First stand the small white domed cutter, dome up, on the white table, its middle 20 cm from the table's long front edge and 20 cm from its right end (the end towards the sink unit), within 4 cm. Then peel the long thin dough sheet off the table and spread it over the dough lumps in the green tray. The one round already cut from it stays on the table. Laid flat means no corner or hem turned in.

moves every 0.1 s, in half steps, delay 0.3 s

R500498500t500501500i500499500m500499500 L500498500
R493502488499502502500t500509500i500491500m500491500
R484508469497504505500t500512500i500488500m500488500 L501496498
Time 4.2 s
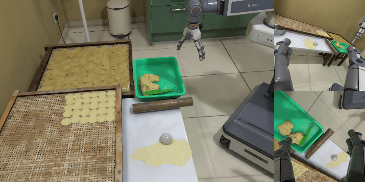C541 R562680533500600500574500433126t500425646i512574647m488574647e588618533 L648680407403507524521472594126t500575645i512426647m488426647e712661412

R476514444494504509500t500511500i500489500m500489500 L501494498
R472522420492508512500t500508499i500490499m500490499 L501492496498500501500
R470526405490510514500t500507500i500489500m500489500 L500490494
R469528400490510514500t500506500i500489500m500489500 L498488493496500501500
R465528401488510513500t500506500i500490500m500490500 L498486493496500501500
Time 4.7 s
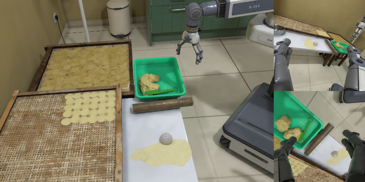C541 R558683524496600497572501431106t500437646i512561647m488561647e586619529 L648679407403507524521472594126t500575645i512426647m488426647e712660411

R465528401488510515500t500507500i500496500m500496500 L498484491496500501500
R465526401488510515500t500508500i500496500m500496500 L498484491496500501500
R465528401488510515500t500500501i500497500m500497500 L498484491495500503500
R463528401488510515500t500512500i500486499m500486499 L498482491495500503500
R465528401488508513500t500503500i500499500m500499500 L498482491
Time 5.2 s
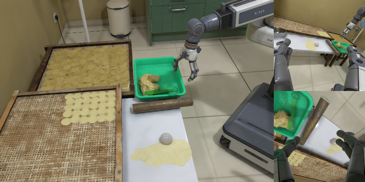C541 R549691497482598489565503424084t500447646i512548647m488548647e584626512 L647676404403507524521476595126t500575645i512426647m488426647e712658410

R465526401486508513500t500503499i500499500m500499500 L498484491498500501500
R463528401486508513500i500506500m500506500 L498486491496500501500
R462528403489508511500 L498486493496500501500
R464526403491506510500 L499488496498500501500
R469524415492506508500 L501492498498500501500
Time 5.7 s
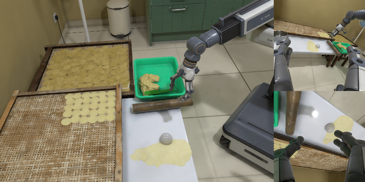C541 R539699470470593481558502418072t500454646i512543647m488543647e580635494 L646672402403507524522479595126t500575645i512426647m488426647e711655408

R476518435492504506500 L501494498
R484508460495502505500
R494502484
hold
hold
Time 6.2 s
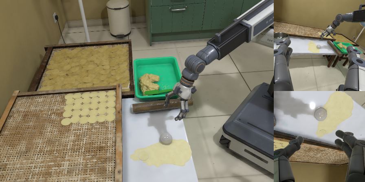C541 R531706448462590476553500415075t500453646i512545646m488545646e574644476 L646671401403507524522482596126t500575645i512426647m488426647e711654407

hold
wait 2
R501494502 L502496501
L501494502
hold
hold
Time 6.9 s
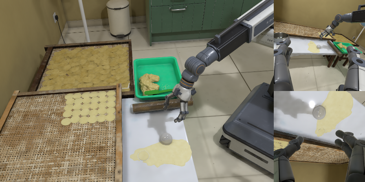C541 R530706447462589476553500415075t500453646i512545646m488545646e574645475 L646671401403507523522482596126t500575645i512426647m488426647e711654407

hold
R500502500 L500502500
R500514500e500518500 L500514500e500518500
R500530500e500534500 L502530501e500534500
R500544500e500546500 L502544501e500546500
R502550501e500552500 L500552500e500552500
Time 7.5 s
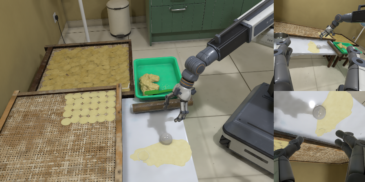C541 R530706447462589476553500415075t500453646i512545646m488545646e574644475 L646670401403507524522482596126t500575645i512426647m488426647e711653407

R501546502e502548501 L500548500e500550500
R499542502e500544500 L502542501e500544500
R500540500e500542500 L501540502e502542501
R502538501e501540498 L499538502e499540502
R502536501e502538501 L500536500e500540500
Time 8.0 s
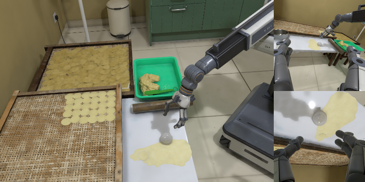C541 R530718447462589476553500415075t500453646i512545646m488545646e574656475 L646682401403507523522482596126t500575645i512426647m488426647e711665407

R500534500e500538500 L502536501e500538500
R500526500e500532500 L502528501e501532502
R500512500e502518501 Le501518502
L500500500
hold
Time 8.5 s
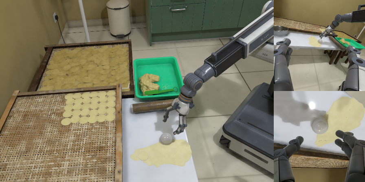C541 R530729447462589476553500415075t500453646i512545646m488545646e574667475 L646693401403507524522482596126t500575645i512426647m488426647e711676407

hold
R501500502
R499500502
R495512497
R488530491
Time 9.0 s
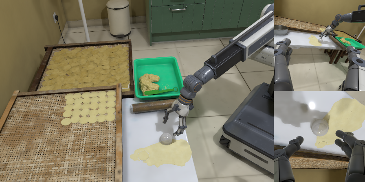C541 R530730447462589476553500415075t500453646i512545646m488545646e574669475 L646695401403507524522482596126t500575645i512426647m488426647e711678407

R485538488
R485538488
R487536488
R486532490
R488526492
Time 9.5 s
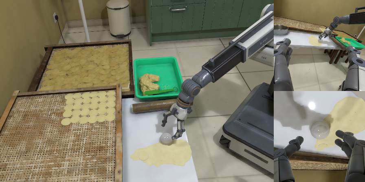C541 R528736445462589476553500415075t500453646i512545646m488545646e572674473 L646695401403507523522482596126t500575645i512426647m488426647e711678407

R489524495
R495514497
R498504499
hold
hold
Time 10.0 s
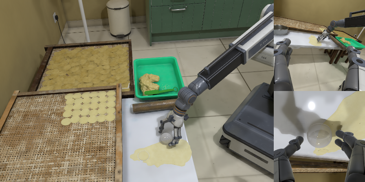C541 R524745443462589476553500415075t500453646i512545646m488545646e568682471 L646695401403507523522482596126t500575645i512426647m488426647e711678407

R500496500502500501500t500502500i500497500m500497500
Rt500505500i500495500m500495500
Ri500495500m500495500
Rt500505500i500495500m500495500
Rt500505500i500495500m500495500
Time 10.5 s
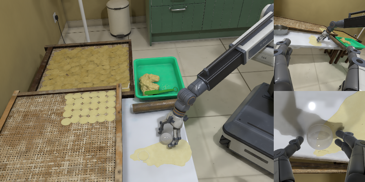C541 R524746442462589476553500415074t500454646i512545646m488544646e567682470 L646695401403507524522482596126t500575645i512426647m488426647e711678407

Rt500505500i500495500m500495500
Rt500505500i500495500m500495500
Rt500505500i500495500m500495500
Rt500505500i500495500m500495500
Rt500499500i500501500m500495500
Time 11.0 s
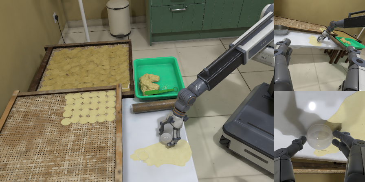C541 R524746442462589476553501415059t500462646i512537646m488537646e567682470 L646695401403507524522482596126t500575645i512426647m488426647e711678407

Rt500499500m500495500
Rt500502500i500499500m500499500
Rt500507499i500496499m500498499
Rt500510498i500493499m500495499
Rt500511498i500492499m500494499
Rm500493499
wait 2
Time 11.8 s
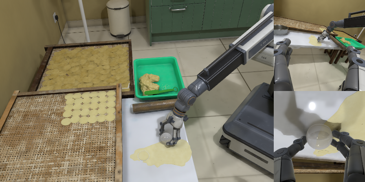C541 R524746442462589476553501415052t500465645i512536646m488532646e567682470 L646695401403507524522482596126t500575645i512426647m488426647e711678407

R499476502
R497454505
R481448526500506500500
R462458550500510500500
R447476566500514500500
R441490573500516500500
R438498574500516500500
